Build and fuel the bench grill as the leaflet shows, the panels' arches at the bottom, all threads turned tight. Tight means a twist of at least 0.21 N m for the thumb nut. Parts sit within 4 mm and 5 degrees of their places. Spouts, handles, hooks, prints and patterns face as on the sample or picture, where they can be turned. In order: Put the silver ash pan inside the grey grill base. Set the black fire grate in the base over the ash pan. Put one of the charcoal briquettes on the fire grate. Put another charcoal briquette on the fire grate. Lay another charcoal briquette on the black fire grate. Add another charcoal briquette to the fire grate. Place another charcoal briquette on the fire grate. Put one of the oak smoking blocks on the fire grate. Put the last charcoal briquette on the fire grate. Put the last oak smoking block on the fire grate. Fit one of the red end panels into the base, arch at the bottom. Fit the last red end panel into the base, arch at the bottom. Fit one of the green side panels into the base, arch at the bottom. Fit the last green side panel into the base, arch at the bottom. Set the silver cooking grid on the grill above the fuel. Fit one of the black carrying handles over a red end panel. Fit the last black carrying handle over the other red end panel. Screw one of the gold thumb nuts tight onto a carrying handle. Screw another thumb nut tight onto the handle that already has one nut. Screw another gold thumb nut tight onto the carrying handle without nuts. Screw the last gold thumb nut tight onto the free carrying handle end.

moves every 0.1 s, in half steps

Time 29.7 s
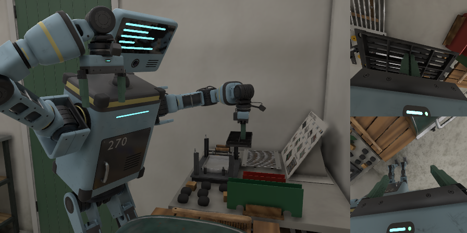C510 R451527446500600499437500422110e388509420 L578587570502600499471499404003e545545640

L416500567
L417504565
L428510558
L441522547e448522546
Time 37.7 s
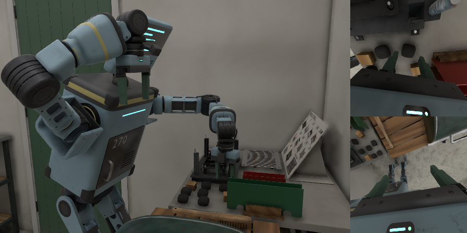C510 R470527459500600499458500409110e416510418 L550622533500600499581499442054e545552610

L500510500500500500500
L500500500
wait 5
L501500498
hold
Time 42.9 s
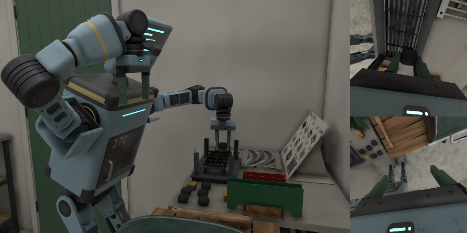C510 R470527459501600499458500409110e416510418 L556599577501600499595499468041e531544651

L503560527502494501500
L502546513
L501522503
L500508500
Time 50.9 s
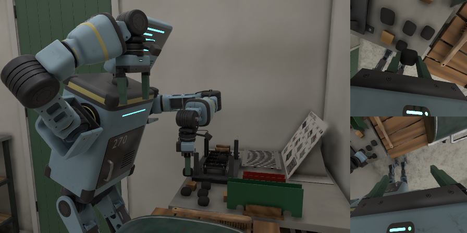C510 R470527459501600500458500409110e416510418 L512605523501600499495499400040e543545591

L550446582502464501500
L552456585502462501500e500472601
L552466585502462501500
L554472586500460500500
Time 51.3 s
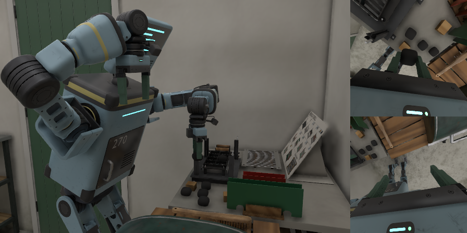C510 R470527459501600500458500409110e416510418 L523597541500600499524499403040e544539613

L554476586500460500500
L554480586502462501500
L552484585502462501500
L554486586503460499500e465496588
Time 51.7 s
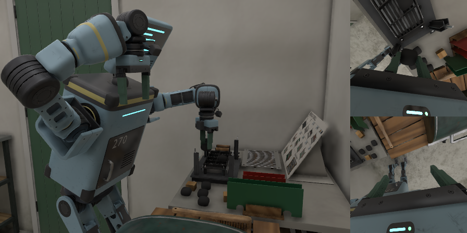C510 R470527459501600500458500409110e416510418 L533593557500600499547500412040e539540635

L552488585501460498500
L554488586500462500500
L554494586500462500500
L554498586500460500500
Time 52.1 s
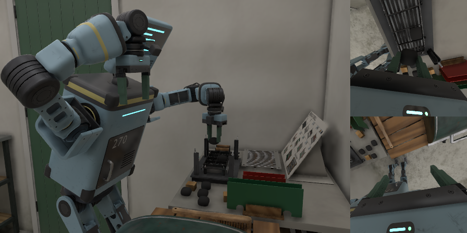C510 R470527459501600499458500409110e416510418 L545590576500600499571499429040e530541652

L552504585502460501500
L552510585503462499500
L552524585501462498500
L552538583500464500500
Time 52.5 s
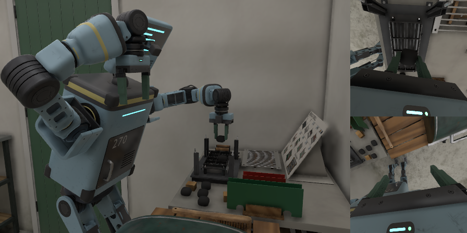C510 R470527459501600500458500409110e416510418 L558594596500600499590500456040e521545663

L544556569500470500500
L533568551501476498500
L518562529501486498500
L506546513500494500500e499500502
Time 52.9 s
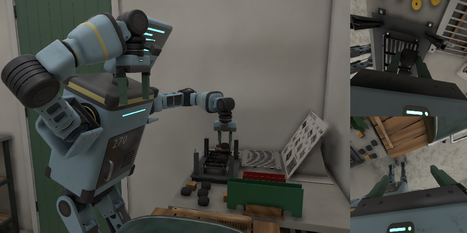C510 R470527459501600499458500409110e416510418 L564607606500600499595500470040e517549667

L502526504e501498498
hold
L500502500
hold
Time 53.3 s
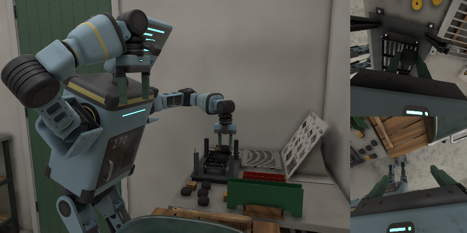C510 R470527459501600499458500409110e416510418 L564609606500600499595500470040e517548667

hold
hold
L498510499
L498520499501500498500
L498524499
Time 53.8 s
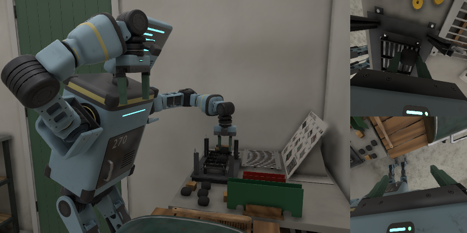C510 R470527459500600499458500409110e416510418 L564612606501600500595499470040e517549667

L500522500
L500516500
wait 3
L500500500
L500502500
hold
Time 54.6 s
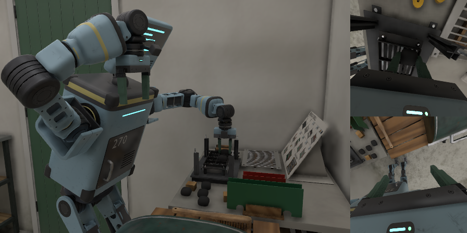C510 R470527459501600499458500409110e416510418 L564615606501600500595499470040e517550667

L500502500500500500503
hold
L500500500
L500488500
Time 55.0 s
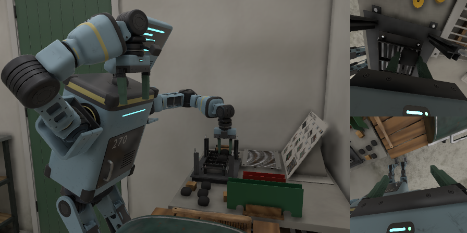C510 R470527459500600499458500409110e416510418 L564615606501600500595499470043e517550667

L498474499
L497464494500502500500
L494460487500508500511
L487466470500518500500
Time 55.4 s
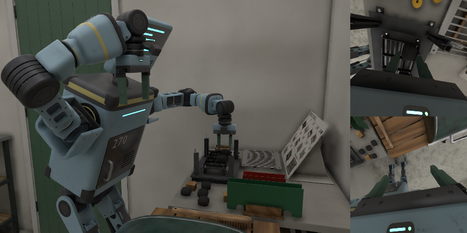C510 R470527459500600499458500409110e416510418 L563608605501600500595499468052e517548667

L479478453500526500500
L473488438501532503500
L470494432501536503500e533488466
L469500429500538500500
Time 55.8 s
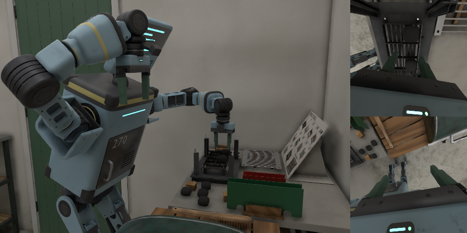C510 R470527459500600499458500409110e416510418 L558605593500600500585500447054e522547662

L469502429498538499500
L469504429500538500500
L469506429500538500500
L469508429500538500500
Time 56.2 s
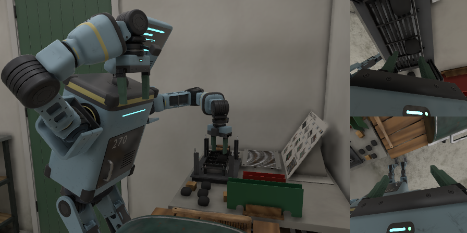C510 R470527459500600499458500409110e416510418 L551606578501600500567500426054e530546652

L467510428500540500500e535494444
L469510429500538500500
L469510429499538502497
L468512431499538502500
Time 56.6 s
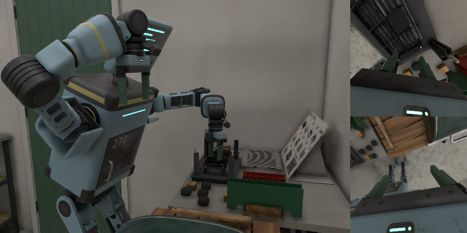C510 R470527459500600499458500409110e416510418 L544608562500600500543500410053e537546639

L469512429498538499497
L469512429498538499500e522500430
L468512431500538500497e520500429
L469514429500538500500e518504425
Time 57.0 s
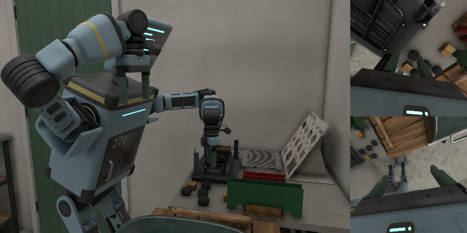C510 R470527459501600499458500409110e416509418 L537610547501600500515500401047e542546624

L469520429500538500497e513510425
L469518429498538499500e509508424
L468522431500538500511
L469530434500536500500
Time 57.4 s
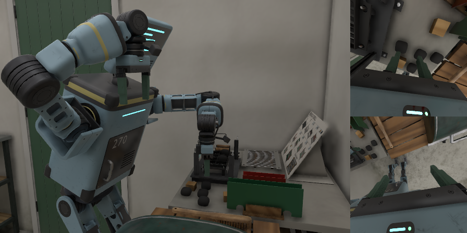C510 R470527459500600499458500409110e416510418 L531614534501600500490500400044e545549607

L475528439499532502500
L481532457499524502500
L487532474498516499500
L494522487
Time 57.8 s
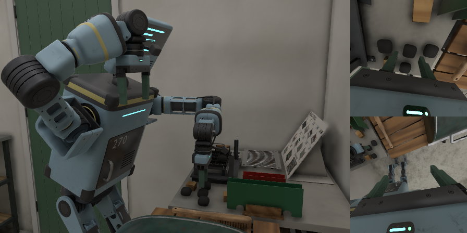C510 R470527459500600499458500409110e416510418 L526621522500600500468500405055e544553597

hold
hold
hold
L500510500
L500520500
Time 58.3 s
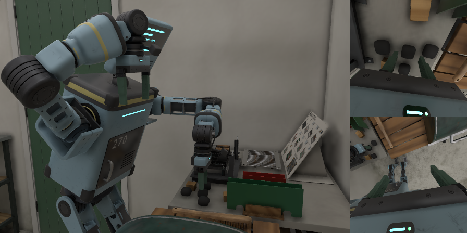C510 R470527459501600499458500409110e416510418 L526623522501600499468500405055e544554596

L500532500500502500500
L500538500e499514495
L500532500
L500520500500500500500
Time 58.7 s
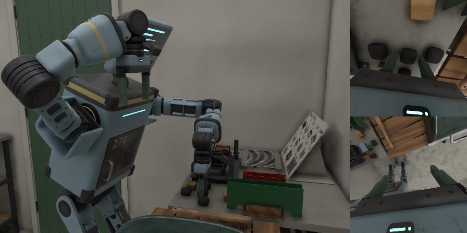C510 R470527459500600499458500409110e416510418 L526630522501600500467500406055e544557595

hold
hold
L500500500500500500497
hold
